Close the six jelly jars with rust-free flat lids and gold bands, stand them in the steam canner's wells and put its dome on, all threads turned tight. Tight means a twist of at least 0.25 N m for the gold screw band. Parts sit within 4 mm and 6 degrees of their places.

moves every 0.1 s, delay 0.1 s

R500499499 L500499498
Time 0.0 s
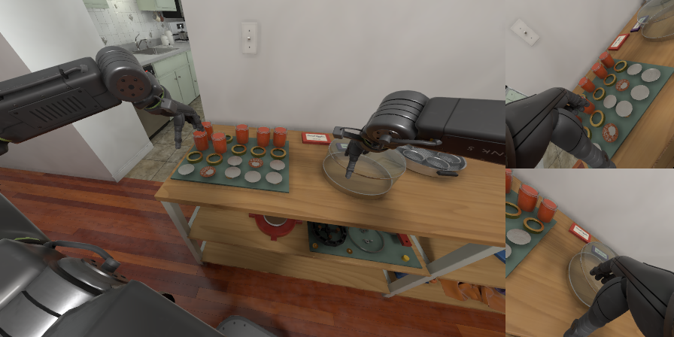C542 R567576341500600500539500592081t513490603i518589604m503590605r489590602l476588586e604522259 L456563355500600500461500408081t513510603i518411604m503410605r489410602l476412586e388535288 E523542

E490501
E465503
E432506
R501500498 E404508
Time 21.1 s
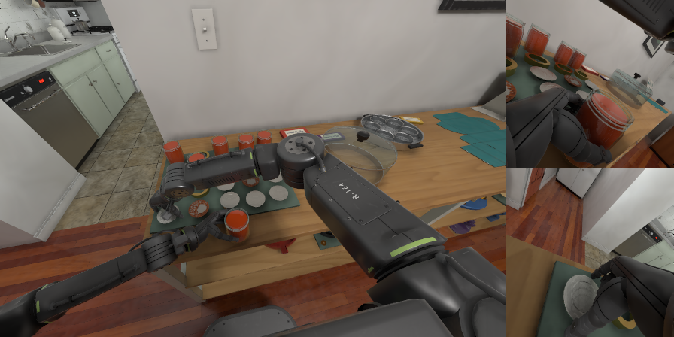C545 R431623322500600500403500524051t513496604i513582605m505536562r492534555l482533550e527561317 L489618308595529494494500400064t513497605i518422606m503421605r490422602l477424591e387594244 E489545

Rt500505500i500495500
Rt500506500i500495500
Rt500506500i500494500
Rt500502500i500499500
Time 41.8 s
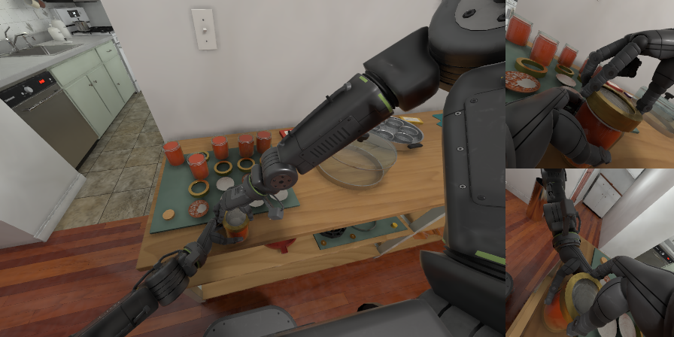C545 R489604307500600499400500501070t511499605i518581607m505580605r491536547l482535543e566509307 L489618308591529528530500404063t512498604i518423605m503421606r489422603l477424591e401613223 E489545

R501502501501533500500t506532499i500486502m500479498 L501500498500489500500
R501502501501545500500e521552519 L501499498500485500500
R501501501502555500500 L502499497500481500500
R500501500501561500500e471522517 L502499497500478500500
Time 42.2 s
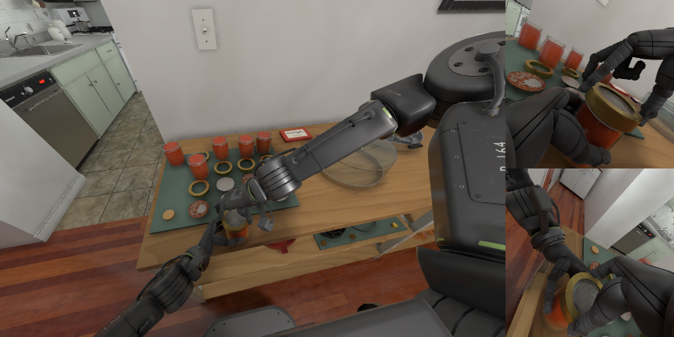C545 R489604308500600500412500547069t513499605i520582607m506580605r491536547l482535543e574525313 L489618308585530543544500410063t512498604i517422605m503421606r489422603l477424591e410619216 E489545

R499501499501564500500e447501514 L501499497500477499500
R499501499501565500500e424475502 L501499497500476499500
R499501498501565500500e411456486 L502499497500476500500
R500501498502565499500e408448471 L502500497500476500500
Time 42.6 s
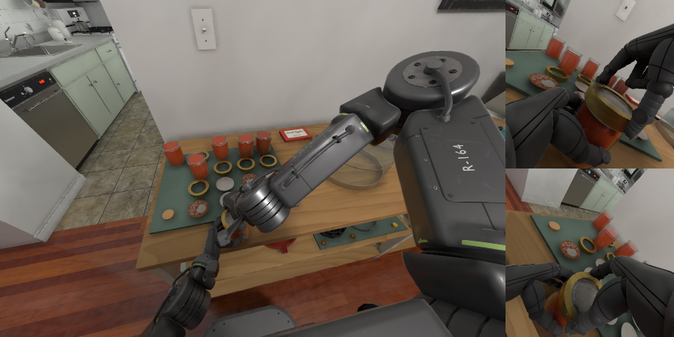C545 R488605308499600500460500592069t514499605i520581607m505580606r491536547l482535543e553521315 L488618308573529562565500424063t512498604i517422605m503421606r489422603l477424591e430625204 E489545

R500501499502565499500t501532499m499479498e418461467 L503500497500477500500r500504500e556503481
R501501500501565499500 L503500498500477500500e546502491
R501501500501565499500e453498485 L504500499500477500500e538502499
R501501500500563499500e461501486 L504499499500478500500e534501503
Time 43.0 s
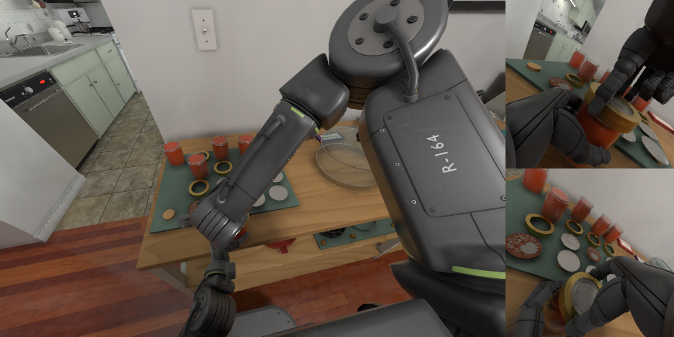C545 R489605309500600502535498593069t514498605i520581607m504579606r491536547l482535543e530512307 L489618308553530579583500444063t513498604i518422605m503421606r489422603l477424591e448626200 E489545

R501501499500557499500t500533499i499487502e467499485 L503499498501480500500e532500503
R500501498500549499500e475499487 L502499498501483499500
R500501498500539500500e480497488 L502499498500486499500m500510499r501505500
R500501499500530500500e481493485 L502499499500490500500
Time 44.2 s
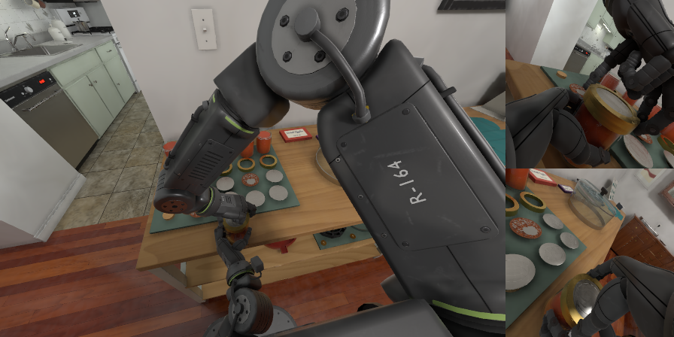C545 R489605309502600501596497529069t506498604i522580607m506579606r491536547l482535543e516509297 L489618308527530592596500472063t511497604i518422605m503421606r490421602l477424591e460626201 E489545

Lt502486500i500507501m500504500r500502500
Rt516534499 Lt499500500i500499500m500499500r500499500
Lt500501500i500499500l500499500
Lt500502500i500498500m500498500r500498500l500498499
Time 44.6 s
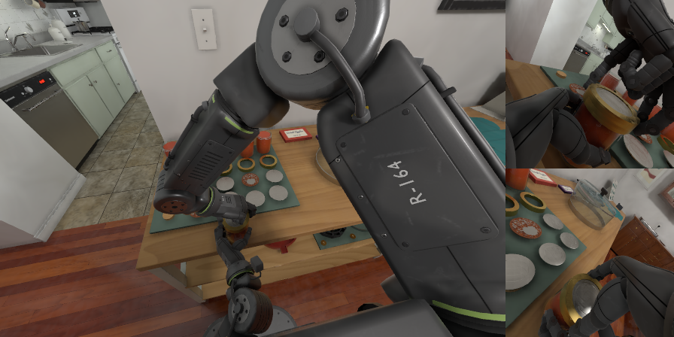C545 R489605309502600501596497529070t512497605i520580607m505578606r491536547l482535543e516509297 L489618308527530592596500472066t511499604i518421605m503420606r489420602l477424591e460626202 E489545

Rm500483498 Lt500502500i500499500m500498500r500498500l500497499
Rt503535499 Lt500504500i500497500m500496500r500496500l500495498
Rt500535499m501484498 L501500499500499500500t501510500i500494500m500492500r500493500l500493497
Rt498535499 Lt501511499i499493499r500493500l499491495
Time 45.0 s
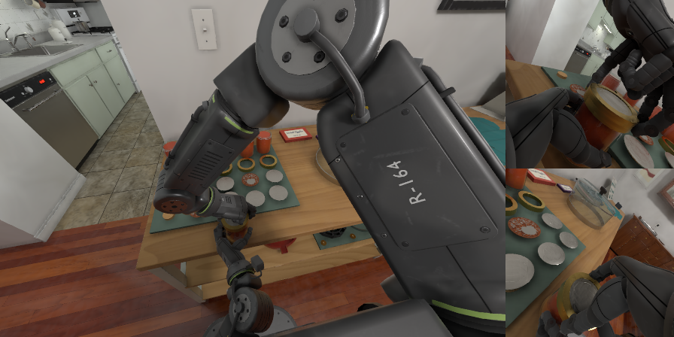C545 R489605309502600501596497528069t520497605i517581607m503577606r491536547l482535543e516509297 L489618308526530592596500473073t511502604i518417605m503416606r489417602l477421590e461626202 E489545

Lt501507499i500494499r500495500
Rt496535499i500488502 Li500498499l499494497
Lr500499500
Rt495535499i501488502
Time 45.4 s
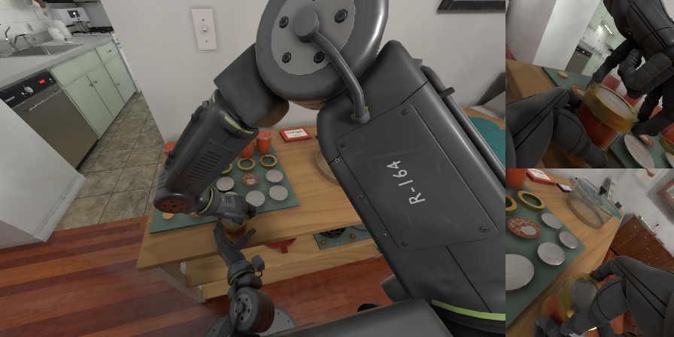C545 R489605309502600501596497528069t518497605i517580607m504577606r491536547l482535543e516509297 L489618308525530592596500474081t512511603i518412604m503410606r489410602l477414587e461626202 E489545

R500498498
R500494498t494535499m502483498
R501485498e510494502 Li500497499
R501475499e513487497 Li500496499
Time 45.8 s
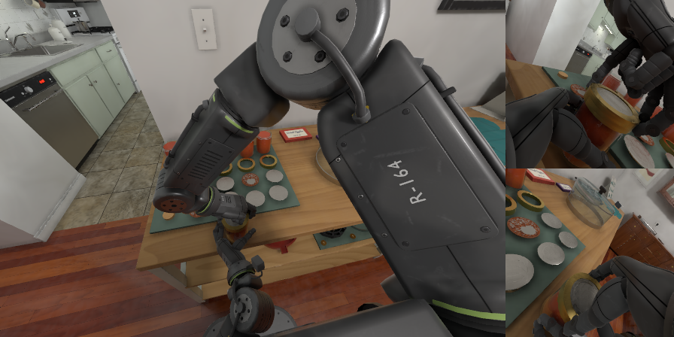C545 R489604309502600501596498527069t514498605i519580607m505579606r491536547l482535543e517508297 L489618308525530592597500474081t512511603i518413605m503410606r489410602l476412586e461626202 E489545

R504466504500498500500m500481497e516479491
R509462512500495500500e518473485 Li500499499
R518460524500491500500e527474489 L497497501i500501500
R528463537500487500500e539478496 L491494504
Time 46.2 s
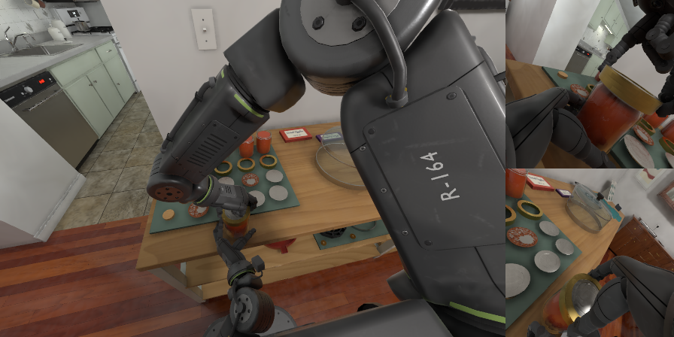C545 R491594311502600501595498531070t511498605i519580607m505579606r491536547l482535543e524500294 L489618308525530592596500474081t512511603i518410604m503410606r489410602l476412586e461626202 E489545

R536468548500482500500e545482500 L480489511e490504509
R542474556500478500500e549486501 L467484518e484507514
R545477559500474500500t502534499e553490503 L453480525500501500500e466510527
R546479561501472500500e557496504 L442477530e456510535
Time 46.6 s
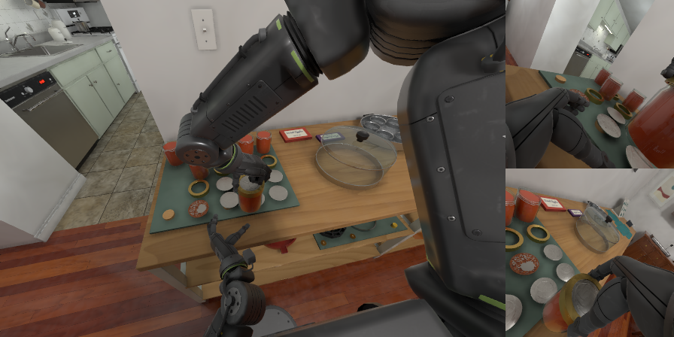C545 R502583328501600500586499551069t511498605i519580607m505579606r491536547l482535543e540495294 L481614313525530592596500473081t512511603i518411604m503410606r489410602l476412586e455628206 E489545

R546481561501470500500e559501505 L435476533500502500500e451507537
R546481562501469500500e562508506 L432476534e452503536
R546482562501468500500e569520510 L430476534501501501500e456499533
R547482562501468500500e575535514 L430478534501501501500e457495531
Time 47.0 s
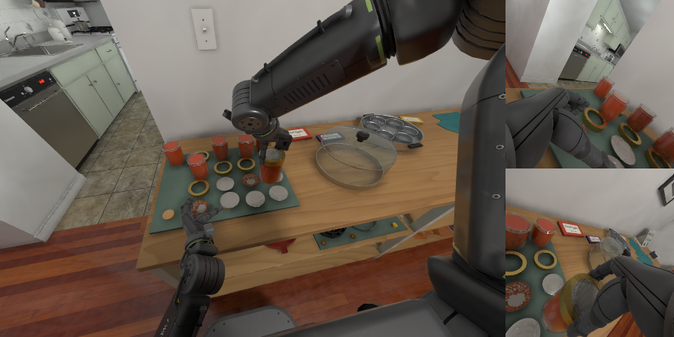C545 R518577350500600500563500578070t511498605i519580607m505579606r491536547l482535543e563497297 L458607324528530591596499471081t512511603i518411604m503410606r489410602l476412586e438629219 E489545

R547484562501468500500t503534499e576549516 L430479535e454491531
R548484562501468500500e568557515 L429480535500501500500
R549484563501469500500e554557513 L428480535500501500500
R550485563501470500500e536550511 L427481535500501500500
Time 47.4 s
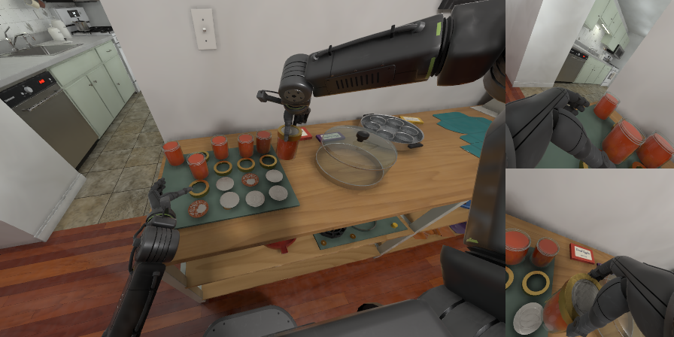C545 R535571374500600499524501597070t513498605i519580607m505579606r491536547l482535543e586514302 L431599338530529591595500468081t512511603i518411604m503410606r489410602l476412586e421625229 E489545

R550486563502472500500 L427482535500501500500
R549488563502474500500 L427483535500501500500
R545490560502477500500 L427483536500501500500e460469524
R540493554502480500500 L428485536e463466524
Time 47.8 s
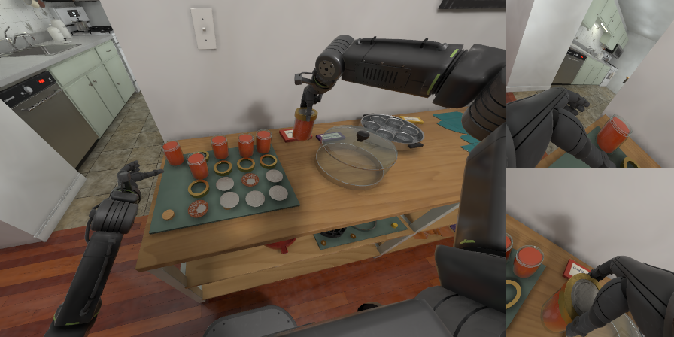C545 R552567396501600498492502600070t513498605i519580607m505579606r491536547l482535543e589526307 L407593351532529590594500466081t512511603i518411604m503410606r489410602l476412586e405615237 E489545

R531496542502485500500 L433488535500500500500
R522498529502489500500 L440492532500500500500
R512499516 L453495525
L467498517
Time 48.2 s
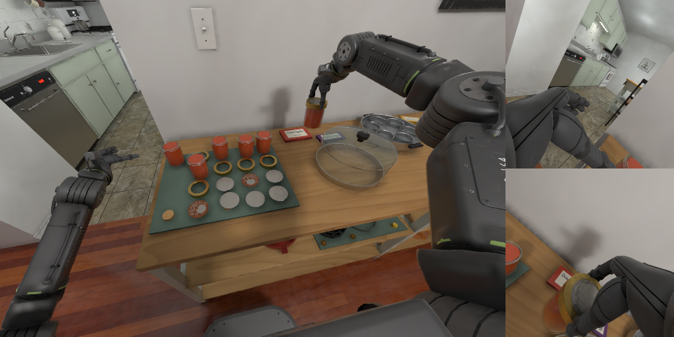C545 R561567408501600499478501598070t513498605i519580607m505579606r491536547l482535543e581533313 L388590361533529590594500465081t512511603i518411604m503410606r489410602l476412586e396605244 E489545

R501498501 L481500510
hold
hold
hold
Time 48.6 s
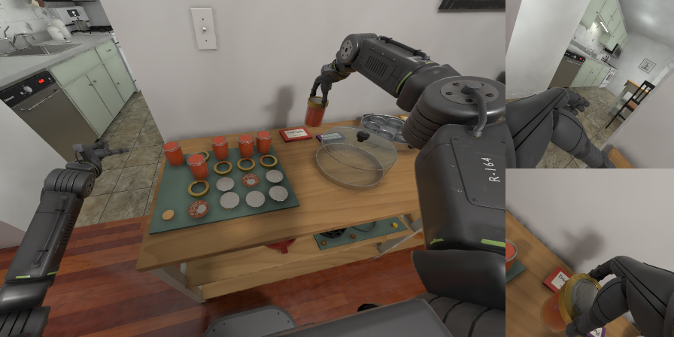C545 R561567409501600500477500597070t513498605i519580607m505579606r491536547l482535543e580533313 L382590365533529590594500465081t512511603i518411604m503410606r489410602l476412586e395603247 E489545

hold
hold
hold
hold
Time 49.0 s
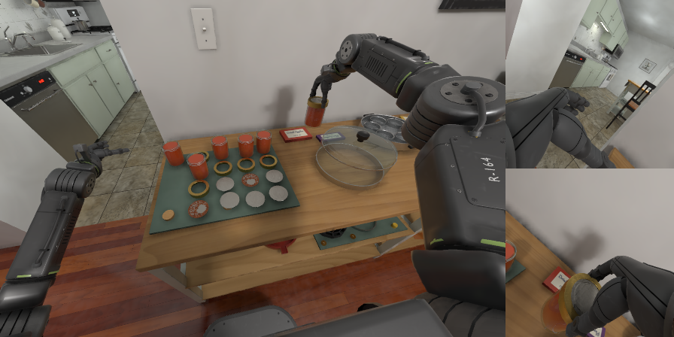C545 R561568409501600500477500597070t513498605i519580607m505579606r491536547l482535543e580533313 L382590365533529590594500466081t512511603i518411604m503410606r489410602l476412586e395603247 E489545

R498497496
hold
hold
hold
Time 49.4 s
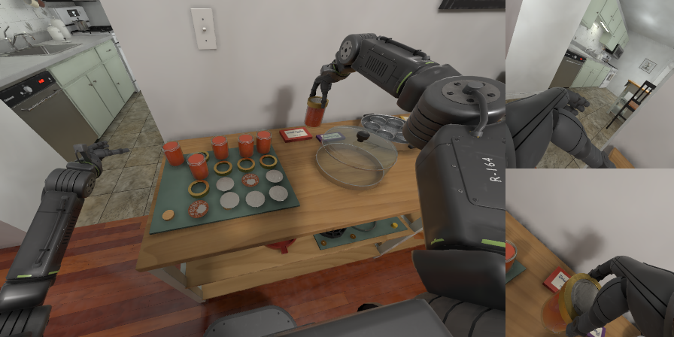C545 R561567409501600500477500597070t513498605i519580607m505579606r491536547l482535543e580533313 L382590365533530590594500466081t512511603i518411604m503410606r489410602l476412586e395603247 E489545

hold
hold
B500498500
B501492500
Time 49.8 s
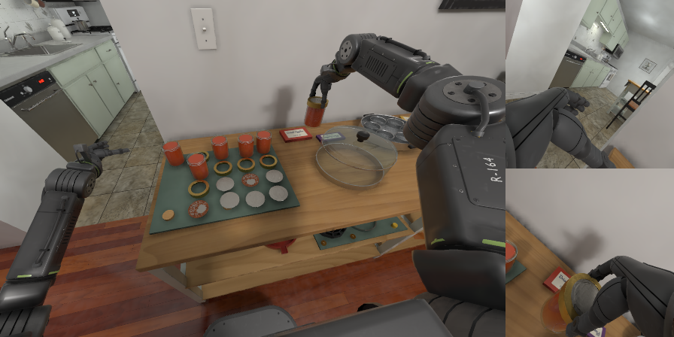C545 R561567409501600500477500597070t513498605i519580607m505579606r491536547l482535543e580533313 L382590365533530590594500466081t512511603i518411604m503410606r489410602l476412586e395603247 E489545

B502484500
B502477500
R504500499 B503469501
B504462501
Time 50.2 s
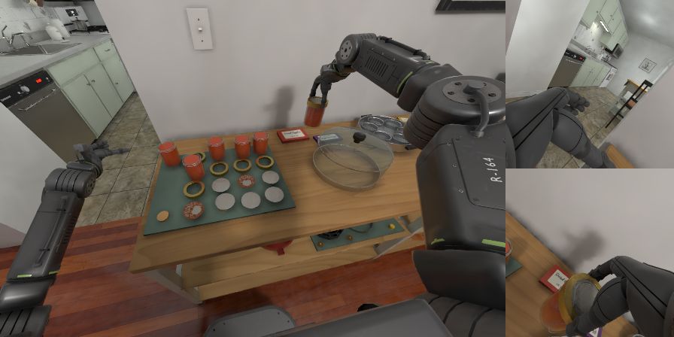C545 R561567409501600500477500597070t513498605i519580607m505579606r491536547l482535543e583533314 L382590365533529590594500466081t512511603i518411604m503410606r489410602l476412586e397603248 E489545

B505456501
B506450500
B506444500
B506440501
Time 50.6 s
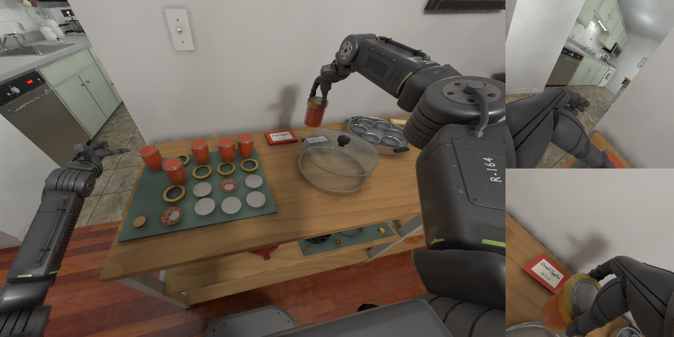C545 R561567409501600500477500597070t513498605i519580607m505579606r491536547l482535543e584533314 L382590365533529590594500466081t512511603i518411604m503410606r489410602l476412586e399603248 E489545

B507436501
B507433501
B507431501
B507430501
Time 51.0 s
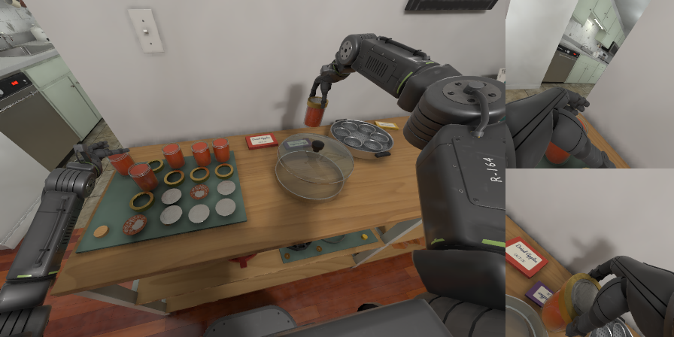C545 R561568409501600500477500597070t513498605i519580607m505579606r491536547l482535543e584533314 L382590365533530590594500466081t512511603i518411604m503410606r489410602l476412586e399603248 E489545

B508430501
B508430501
B507431500
B507434500
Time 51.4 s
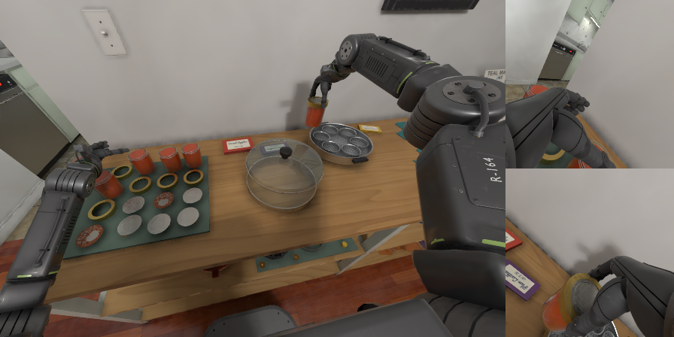C545 R561568409501600500477500597070t513498605i519580607m505579606r491536547l482535543e584533314 L382590365533530590594500466081t512511603i518411604m503410606r489410602l476412586e398603248 E489545

B507437501
B506441501
B506445501
Rt500534499i500488502m499481497 B505451501
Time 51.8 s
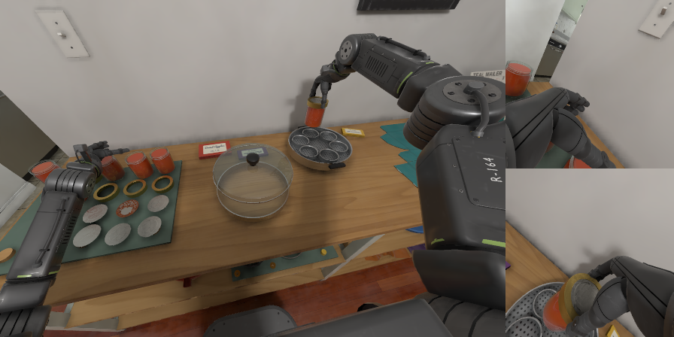C545 R561568409500600500477500597070t513498605i519580607m505579606r491536547l482535543e582533314 L381590365533530590594500466081t512511603i518411604m503410606r489410602l476412586e397603247 E489545

B505457501
B504464500
B503471500
B502478500
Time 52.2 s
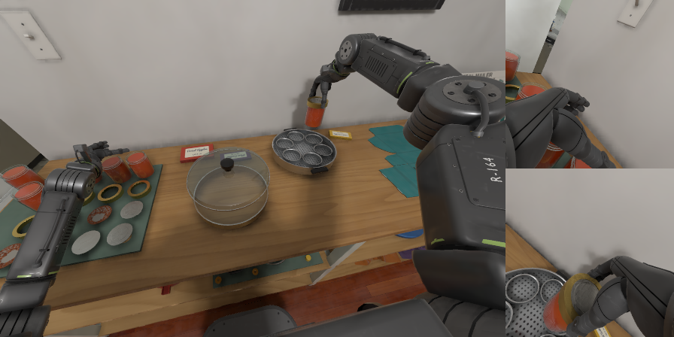C545 R561568409500600500477500597069t512498605i520580607m504579606r491536547l482535543e581533313 L381590365533530590594500466081t512511603i518411604m503410606r489410602l476412586e395603247 E489545

B502485500
hold
hold
hold
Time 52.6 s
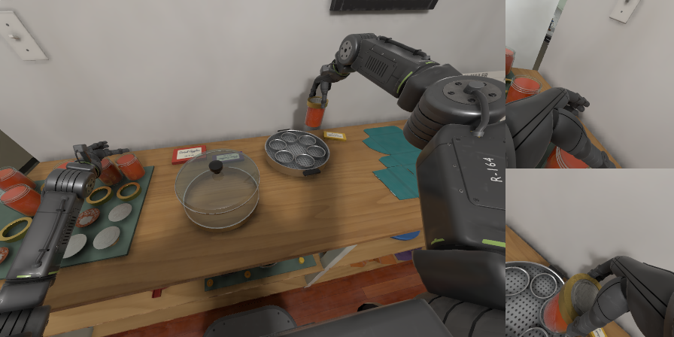C545 R561568409500600500477500597069t512498605i520580607m504579606r491536547l482535543e579533313 L381590365533530590594500466081t512511603i518411604m503410606r489410602l476412586e394603246 E489545

hold
hold
hold
Rt502534499
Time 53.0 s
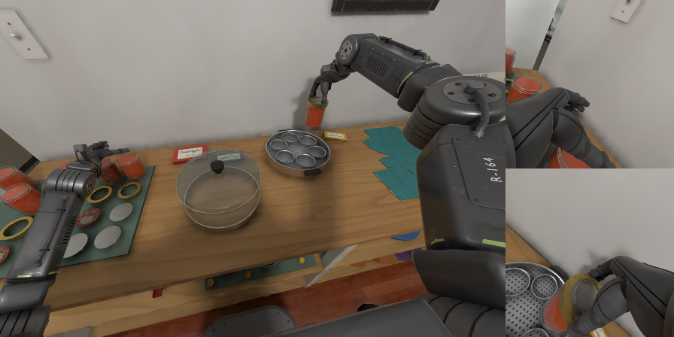C545 R561568409501600500477500597069t512498605i520580607m504579606r491536547l482535543e580533313 L382590365533530590594500466081t512511603i518411604m503410606r489410602l476412586e395603247 E489545

hold
hold
hold
hold
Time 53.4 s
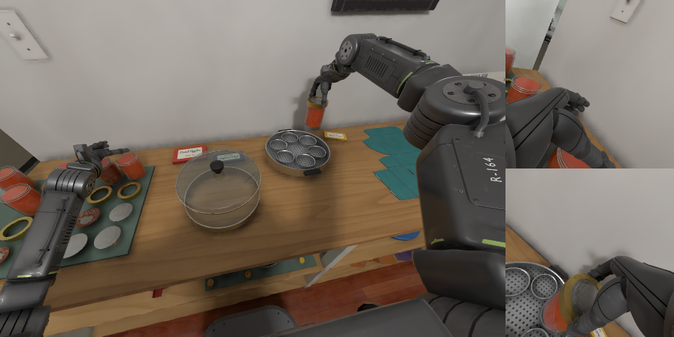C545 R561568409501600500477500597069t512498605i520580607m504579606r491536547l482535543e580533313 L382590365533530590594500466081t512511603i518411604m503410606r489410602l476412586e395603247 E489545

R500501499500502500500
R501506500500504500500
R502515503500508500500
R504523506500512500500
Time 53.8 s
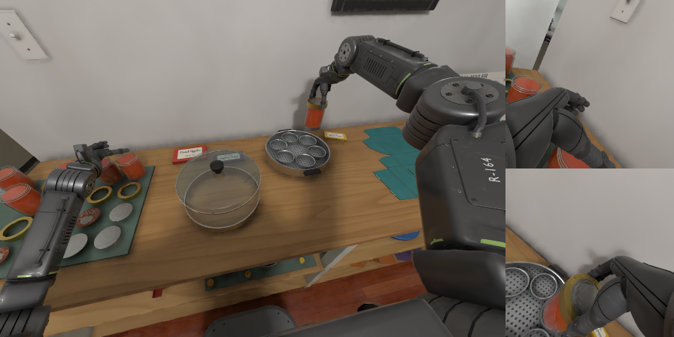C545 R561570410500600500481500598069t512498605i520580607m504579606r491536547l482535543e580534314 L382590365533530590594500466081t512511603i518411604m503410606r489410602l476412586e395603247 E489545

R506532509500516500500
R507537510501519500500
R506537510501519500500t502534499i498488502m501481497
R505532509501518500500
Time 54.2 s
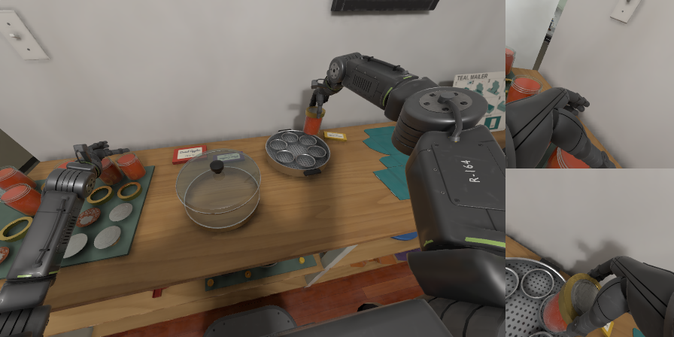C545 R563583414500600500502500600069t512498605i520580607m504579606r491536547l482535543e577539316 L382590365533530590594500466081t512511603i518411604m503410606r489410602l476412586e395603247 E489545

R503523506500513500500
R502514503500509500500
R502507500
hold
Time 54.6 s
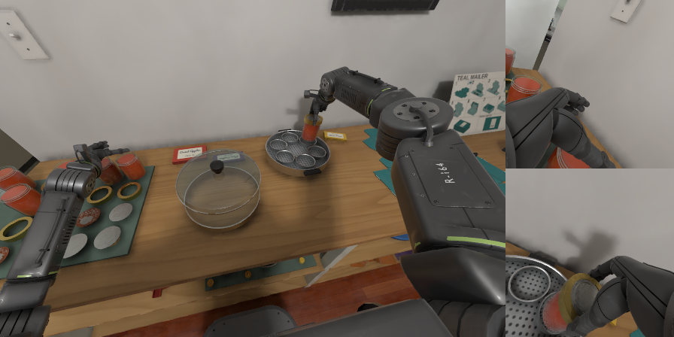C545 R564590416500600500514500599069t513498605i520580607m505579606r491536547l482535543e573543318 L382590365533530590594500466081t512511603i518411604m503410606r489410602l476412586e395603247 E489545

hold
hold
hold
R500497498502500500500
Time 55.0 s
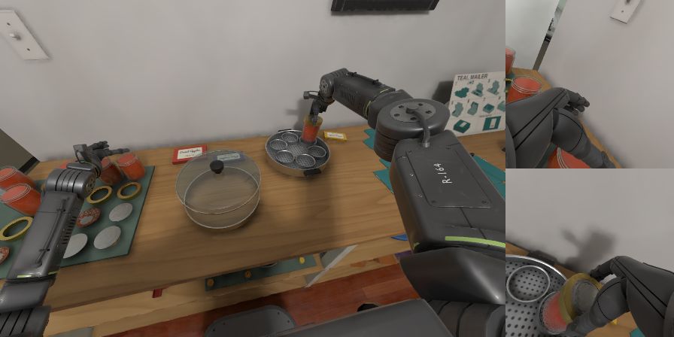C545 R565590416500600500515500599069t513498605i520580607m505579606r491536547l482535543e572544318 L382590365533530590594500466081t512511603i518411604m503410606r489410602l476412586e395603247 E489545

R500497497503500500500
R501498497504500500500
hold
R501500498502500500500
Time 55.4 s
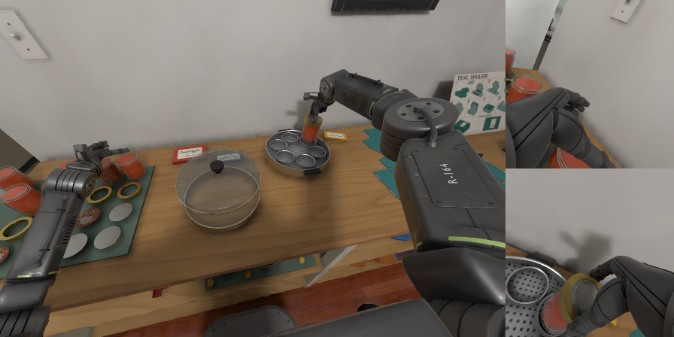C545 R565591416500600503515497599069t513498605i520580607m505579606r491536547l482535543e575543317 L382590365533529590594500466081t512511603i518411604m503410606r489410602l476412586e395603247 E489545

R500502498
R500507498501500500500
R500510498e497504501
R500512498e496505501
